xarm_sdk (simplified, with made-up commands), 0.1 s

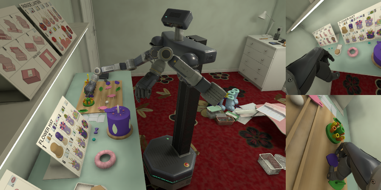R 635 -411 826, 21 -18 -96, 64 77 0, 26, tips 16 19 106, 16 76 107, 6 43 70, -10 40 63, -21 39 57. L 432 360 1220, 0 0 -100, -96 -26 0, 26, tips 15 -18 125, 15 -75 126, 6 -44 74, -10 -40 66, -22 -39 60. Base. Camera 736 1095 1730, -32 -79 -53, -93 38 0
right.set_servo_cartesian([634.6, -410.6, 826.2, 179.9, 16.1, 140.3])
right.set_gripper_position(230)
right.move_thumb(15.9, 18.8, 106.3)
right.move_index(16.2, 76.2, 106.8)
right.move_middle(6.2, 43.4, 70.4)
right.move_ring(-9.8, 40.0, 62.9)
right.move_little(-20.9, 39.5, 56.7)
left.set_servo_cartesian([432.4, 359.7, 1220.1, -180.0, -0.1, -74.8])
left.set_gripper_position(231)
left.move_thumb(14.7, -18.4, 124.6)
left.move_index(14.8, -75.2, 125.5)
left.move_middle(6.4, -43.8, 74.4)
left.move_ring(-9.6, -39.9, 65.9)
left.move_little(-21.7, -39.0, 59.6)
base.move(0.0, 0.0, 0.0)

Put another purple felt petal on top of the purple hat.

right.set_servo_cartesian([633.9, -411.6, 826.4, 180.1, 16.0, 140.3])
right.set_gripper_position(97)
right.move_thumb(15.9, 21.7, 105.6)
right.move_index(16.2, 72.3, 106.0)
right.move_middle(6.2, 43.4, 68.1)
right.move_ring(-9.8, 40.0, 59.9)
right.move_little(-20.9, 39.5, 54.7)
left.set_servo_cartesian([432.7, 359.5, 1220.1, -180.0, -0.1, -74.8])
left.set_gripper_position(234)
left.move_thumb(14.8, -18.0, 124.5)
left.move_index(14.7, -75.1, 125.5)
left.move_middle(6.4, -43.8, 73.8)
left.move_ring(-9.6, -39.9, 65.6)
left.move_little(-21.5, -39.0, 59.7)
